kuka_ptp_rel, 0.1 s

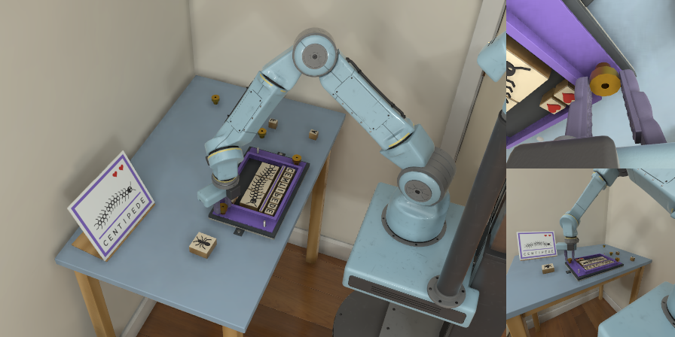R joints 8 46 35 108 -53 45 -112, 534 141 49, 1 0 -100, 46 89 0, 25. Torso joints 461. Base. Camera 35 1140 1331, 27 -64 -72, -92 -39 0

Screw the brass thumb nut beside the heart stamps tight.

PTP_REL {A1 -1.76, A2 -0.66, A3 -2.23, A4 0.07, A5 2.66, A6 -1.03, A7 9.82}
GRIP(0.5)
